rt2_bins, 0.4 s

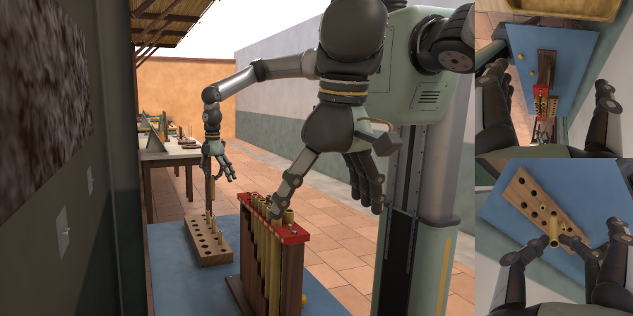R 449 -446 255, 0 0 -100, -77 64 0, 11, tips 0 -15 144, 23 82 143, 0 14 146, -23 82 143. L 476 354 416, -1 -17 -99, 100 -1 -1, 126, tips 0 76 145, 23 -74 147, 0 -74 147, -23 -74 147. Base. Camera 728 721 567, -30 -93 -20, -95 31 0

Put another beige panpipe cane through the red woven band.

0 121 193 161 128 128 128 255 128 127 129 128 131 126 128 130 129 128 131 126 128 128 128 128 128 128 0 128 128 128 128 128 128 128 128 128 128 128 128 128 128 128
